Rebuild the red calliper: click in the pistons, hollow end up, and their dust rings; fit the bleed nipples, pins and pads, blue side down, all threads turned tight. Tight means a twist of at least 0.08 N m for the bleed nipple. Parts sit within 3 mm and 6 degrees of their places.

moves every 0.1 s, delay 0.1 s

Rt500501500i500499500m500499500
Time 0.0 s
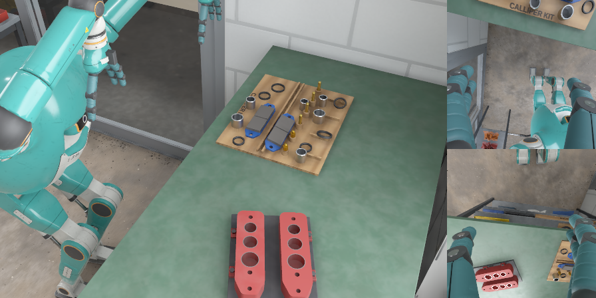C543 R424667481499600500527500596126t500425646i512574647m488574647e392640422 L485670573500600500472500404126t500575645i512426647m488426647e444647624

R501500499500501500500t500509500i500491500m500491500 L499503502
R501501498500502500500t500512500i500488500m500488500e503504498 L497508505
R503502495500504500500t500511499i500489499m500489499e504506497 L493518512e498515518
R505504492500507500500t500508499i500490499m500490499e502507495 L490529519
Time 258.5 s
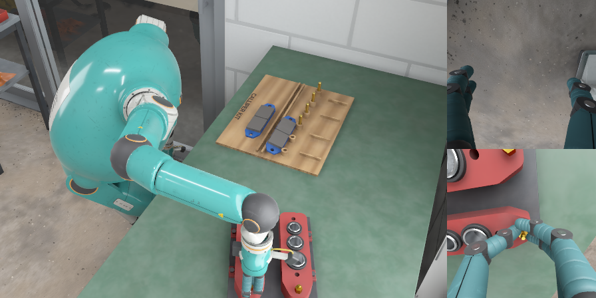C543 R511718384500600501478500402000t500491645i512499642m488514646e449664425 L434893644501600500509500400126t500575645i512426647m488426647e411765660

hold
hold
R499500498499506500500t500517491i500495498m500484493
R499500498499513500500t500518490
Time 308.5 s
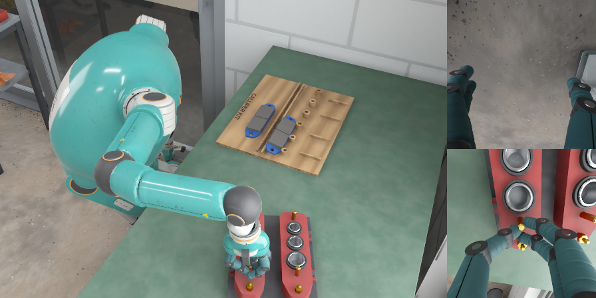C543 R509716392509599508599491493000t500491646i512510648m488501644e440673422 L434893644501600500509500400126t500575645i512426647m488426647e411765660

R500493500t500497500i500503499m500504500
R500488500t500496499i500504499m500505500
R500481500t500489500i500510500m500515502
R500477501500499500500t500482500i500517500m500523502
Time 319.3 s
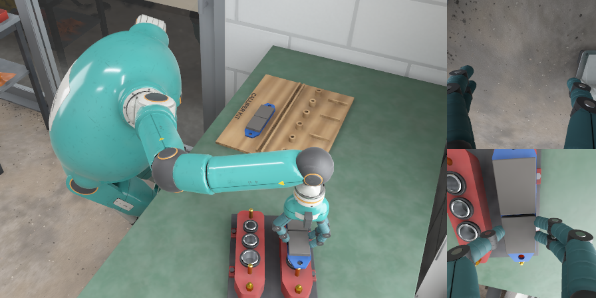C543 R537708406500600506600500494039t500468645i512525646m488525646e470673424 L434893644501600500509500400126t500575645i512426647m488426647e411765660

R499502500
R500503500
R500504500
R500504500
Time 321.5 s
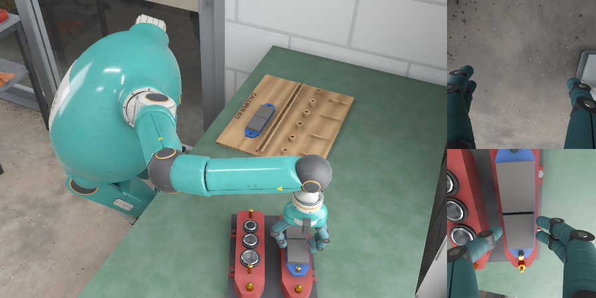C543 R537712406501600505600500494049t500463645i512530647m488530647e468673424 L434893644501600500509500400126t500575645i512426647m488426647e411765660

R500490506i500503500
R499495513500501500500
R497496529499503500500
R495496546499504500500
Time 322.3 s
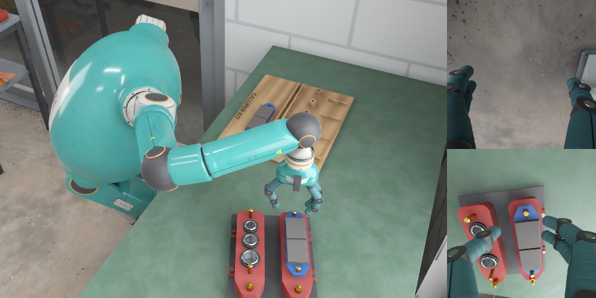C543 R535705432500600503599500486058t500462645i512537647m488536647e465671423 L434893644501600500509500400126t500575645i512426647m488426647e411765660

R493496567501506500500
R493497567500506500500
R494498567500506500500
R494499567501506501500e535501512
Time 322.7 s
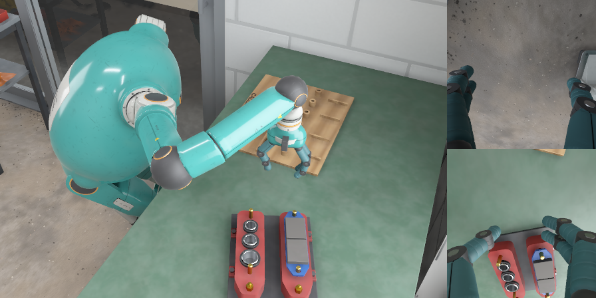C543 R532704460501600502597500478058t500462645i512537647m488536647e471671425 L434893644501600500509500400126t500575645i512426647m488426647e411765660

R494500566501506501500
R493501566500506500500
R493503566500506500500
R493504566500506500500
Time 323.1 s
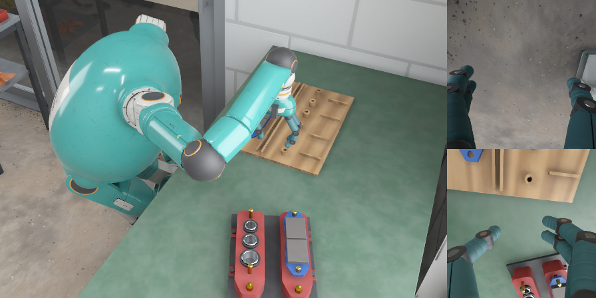C543 R529704488500600501595500469058t500462645i512537647m488536647e488672432 L434893644501600500509500400126t500575645i512426647m488426647e411765660

R493506566500506501500e545494540
R493509566500506501500
R493517564500506500500
R494524559500505500500
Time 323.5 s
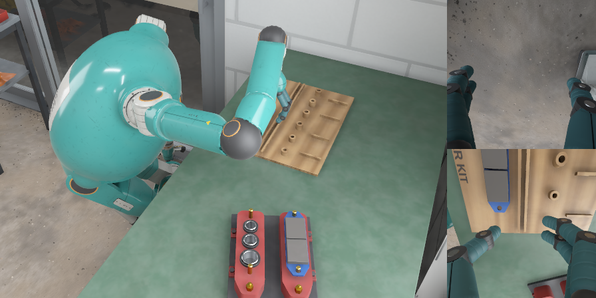C543 R527707517500600500592500461058t500462645i512537647m488536647e508670448 L434893644501600500509500400126t500575645i512426647m488426647e411765660

R495524544500504500500
R497519528501503500500
R498511513
hold
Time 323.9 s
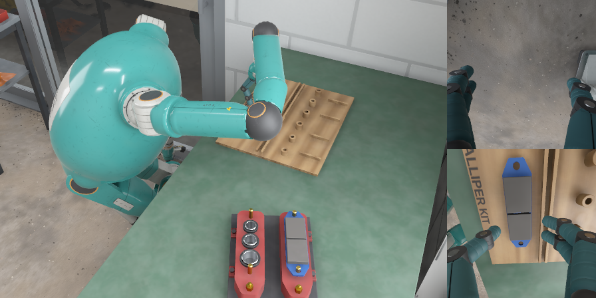C543 R525716536500600499590500456058t500462645i512537647m488536647e519672464 L434893644501600500509500400126t500575645i512426647m488426647e411765660

hold
hold
R499510500
R498520501
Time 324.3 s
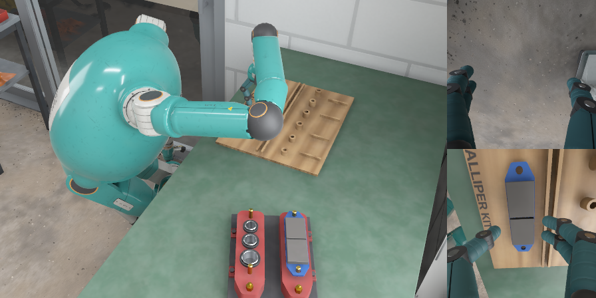C543 R525717537500600500590500456058t500462645i512537647m488536647e520673464 L434893644501600500509500400126t500575645i512426647m488426647e411765660

R499524501
R500521500
R500515500
R500510500
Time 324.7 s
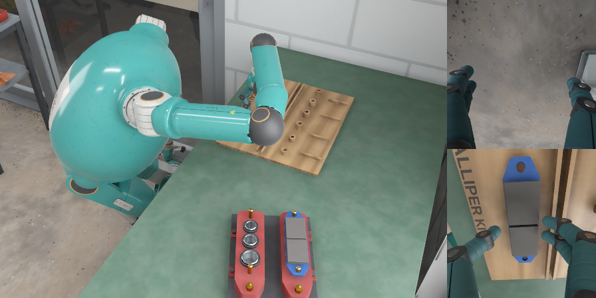C543 R524726538500600500590500456058t500462645i512537647m488536647e521677464 L434893644501600500509500400126t500575645i512426647m488426647e411765660

hold
hold
hold
Rt500505500i500495500m500495500
hold
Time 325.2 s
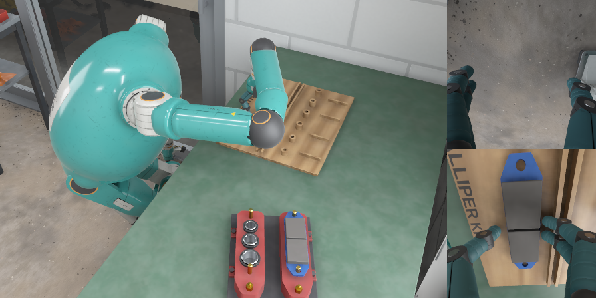C543 R524728538500600500590500456058t500462645i512537647m488536647e521679464 L434893644501600500509500400126t500575645i512426647m488426647e411765660

Rt500505500i500495500m500495500
Rt500505500i500495500m500495500
Rt500505500i500494500m500500499
Rt500505500i500500499m500501500
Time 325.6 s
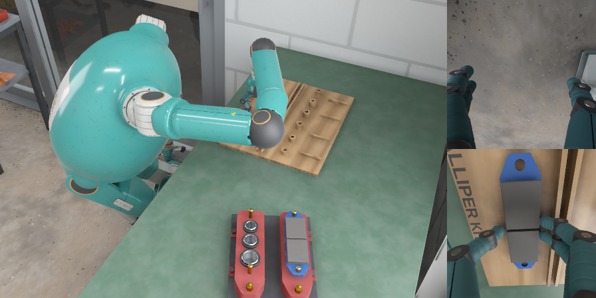C543 R524728538500600500590500456047t500468645i512532647m488532647e521679464 L434893644501600500509500400126t500575645i512426647m488426647e411765660

Rt500500501i500499499m500499500
Rt500510498i500490498m500490499
Rt500521493i500480496m500481496
Rt500529488i500475493m500476493
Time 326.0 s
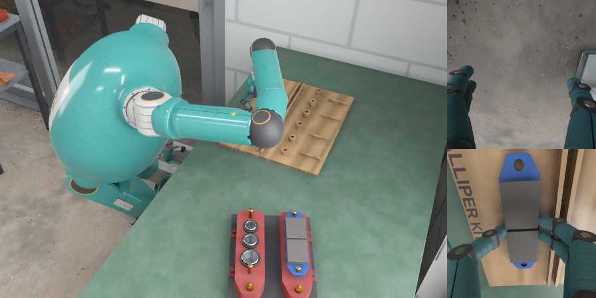C543 R524728538500600500590500456043t500471646i512530646m488530647e521679464 L434893644501600500509500400126t500575645i512426647m488426647e411765660

Rt500529488m500478493
Rt500530487i500475492m500477492
hold
Rt500530488
hold
R500496500
R500489499
R499480492e493486494
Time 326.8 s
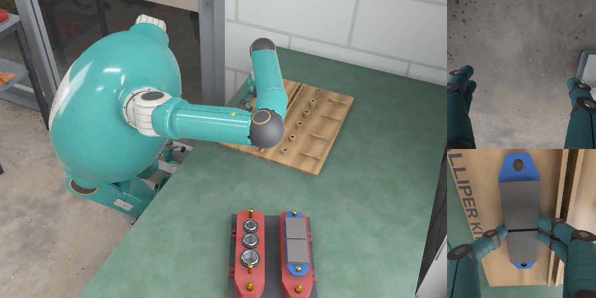C543 R524728538500600500590500456039t500472645i512529646m488529646e521679464 L434893644501600500509500400126t500575645i512426647m488426647e411765660

R496473479500498500500e486485481
R493467462500497500500e476486467
R491465447500495500500e464488453
R489464438500494500500e454489449
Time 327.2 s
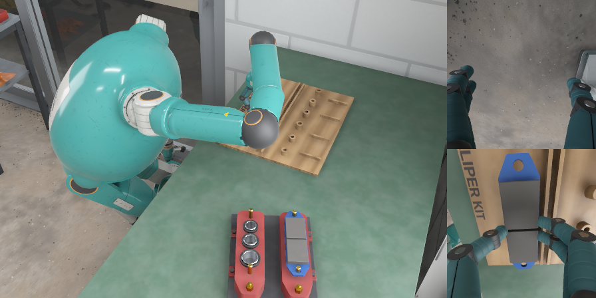C543 R522718529500600500591500458039t500472645i512529646m488529646e515673456 L434893644501600500509500400126t500575645i512426647m488426647e411765659

R488464434500494500500
R488470434499494500500
R488483433499494500500
R488493433499494500500
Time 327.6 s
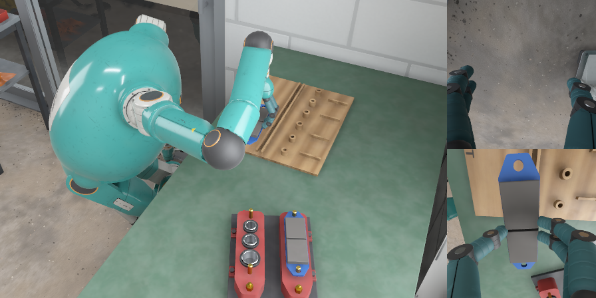C543 R517704502501600501594500466039t500472645i512529646m488529646e493670435 L434893644501600500509500400126t500575645i512426647m488426647e411765660

R488497433499494500500
R488498434499494500500
R488500434499494500500e436502488
R489501433500494500500e443504494
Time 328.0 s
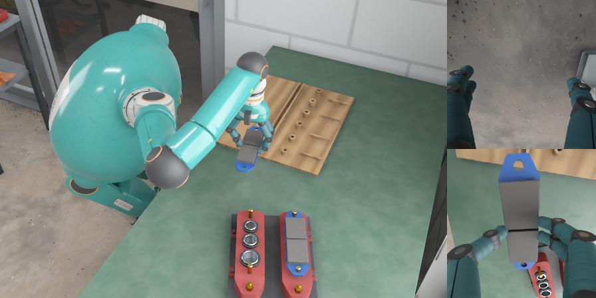C543 R512702473500600500597500474039t500472645i512529646m488529646e463670423 L434893644501600500509500400126t500575645i512426647m488426647e411765660

R489502433500493500500e451506498
R488503434499493500500e459505501
R488503435499494500500
R488504435499494500500e471496506
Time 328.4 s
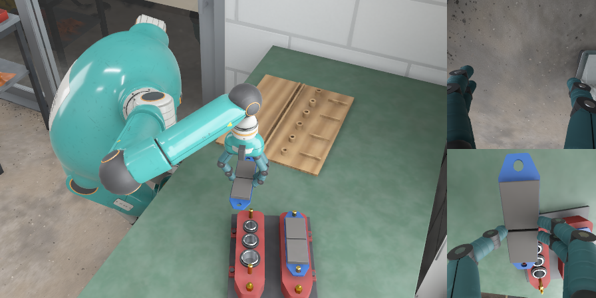C543 R507704445500600501599500484039t500472645i512529646m488529646e440672422 L434893644501600500509500400126t500575645i512426647m488426647e411765660

R489504437498494500500e479497505
R491506447498495500500
R494509464499496500500
R497509480
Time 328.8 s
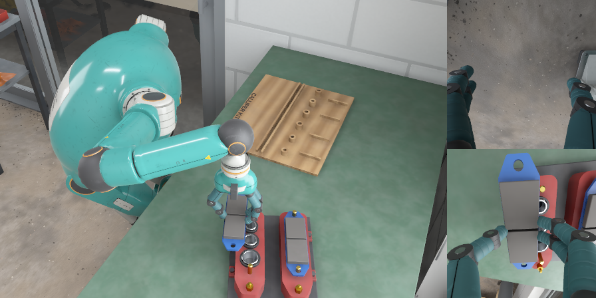C543 R501706419501600501600500491039t500472645i512529646m488529646e431672424 L434893644501600500509500400126t500575645i512426647m488426647e411765660

R500504493499499500500
hold
hold
hold
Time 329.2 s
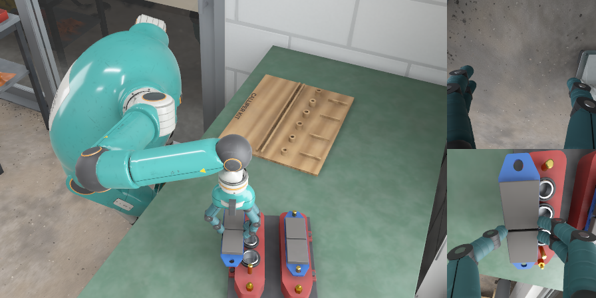C543 R500709414500600500600500493039t500472645i512529646m488529646e430672424 L434893644501600500509500400126t500575645i512426647m488426647e411765660

hold
R509498500501500500500
R517499499502499500500
R520499499
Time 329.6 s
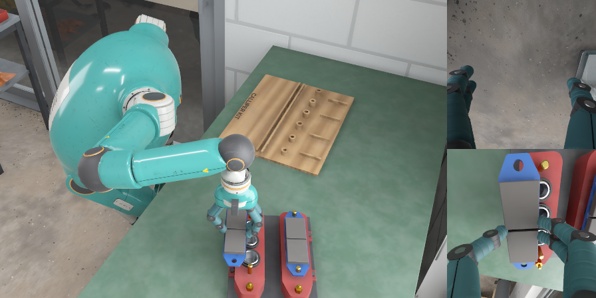C543 R503708414501600501600500494039t500472645i512529646m488529646e431672424 L434893644501600500509500400126t500575645i512426647m488426647e411765660

R518499500
R513498500
R508498500
R504498500
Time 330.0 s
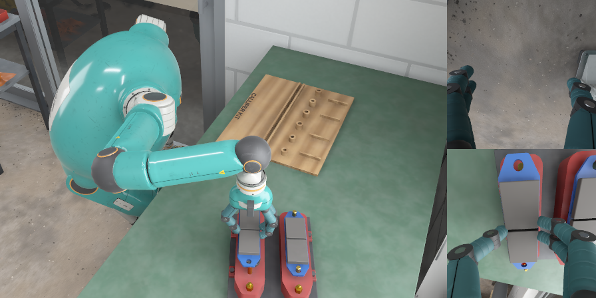C543 R510709413500600502600500494039t500472645i512529646m488529646e439671423 L434893644501600500509500400126t500575645i512426647m488426647e411765660

R501499500
hold
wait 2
R499500500
R499502500
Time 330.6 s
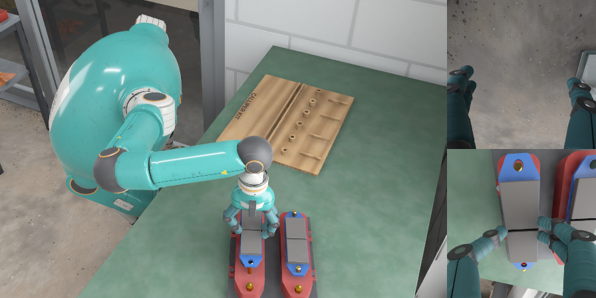C543 R510709413500600502600500494039t500472645i512529646m488529646e439671423 L434893644501600500509500400126t500575645i512426647m488426647e411765660

R500503500
R500504500
R500504500
R500503500
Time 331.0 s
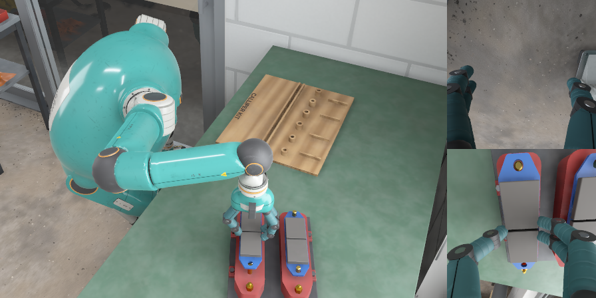C543 R510711413500600502600500494039t500472645i512529646m488529646e439671423 L434893644501600500509500400126t500575645i512426647m488426647e411765660

R500503500
R500504500
R500504501
R500504501
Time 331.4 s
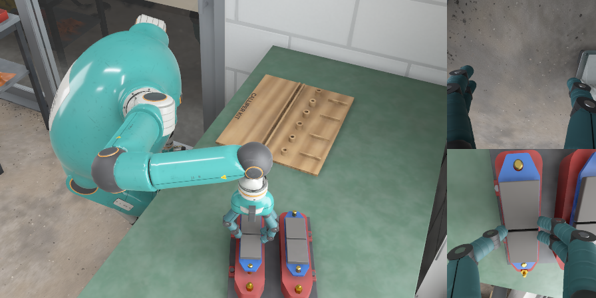C543 R510713413500600502600500494039t500472645i512529646m488529646e438671423 L434893644501600500509500400126t500575645i512426647m488426647e411765660

R499504500
R499504500
hold
hold
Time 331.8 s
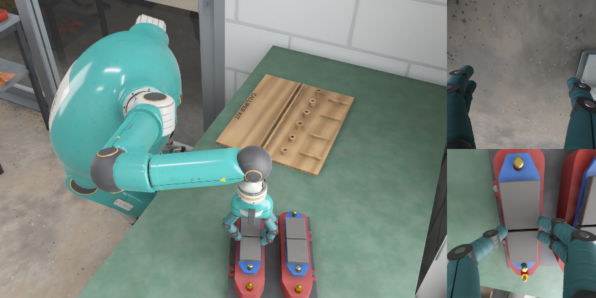C543 R510715413500600502600500494039t500472645i512529646m488529646e438671423 L434893644501600500509500400126t500575645i512426647m488426647e411765660

hold
R500499500t500516495i500487497m500488497
R500498500t500501500i500499500m500499500
R500497500t500499500i500501500m500501500
R500496500t500498500i500502500m500502500
R500492500t500497500i500503500m500503500
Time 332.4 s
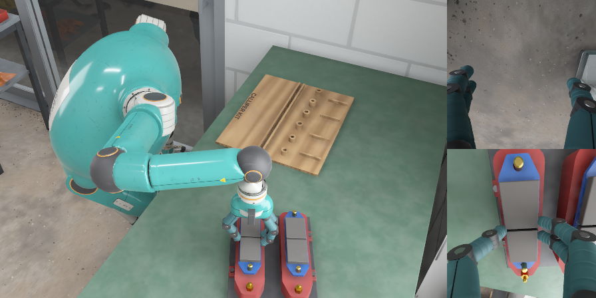C543 R510715413501600502600500494043t500470646i512530647m488530647e438671423 L434893644501600500509500400126t500575645i512426647m488426647e411765660

R500488501t500492500i500507500m500508500e503503499
R500481502t500484500i500515500m500515500
R499474504500501500500t500482500i500517500m500517500
R496469509e503492502
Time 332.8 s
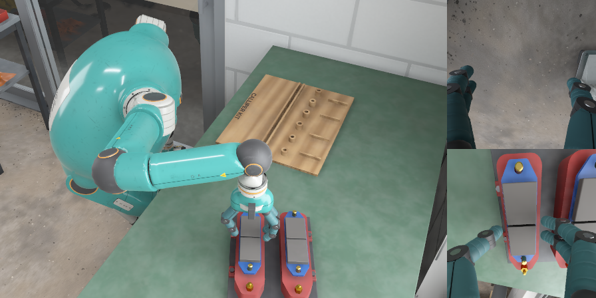C543 R510709414501600502600499494059t500461646i512538647m488538647e439672423 L434893644501600500509500400126t500575645i512426647m488426647e411765660

R494467514e500486505
R494466517e499482507
R493466519e499481508
R493465519e499481508
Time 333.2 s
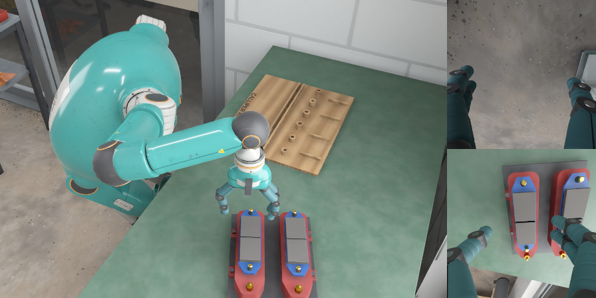C543 R508695419501600502600499493084t500449646i512550647m488550647e440666424 L434893644501600500509500400126t500575645i512426647m488426647e411765660

R493465519501500500500e501482508
R494466518e499478512
R494467517e497473517
R495473514e497476516
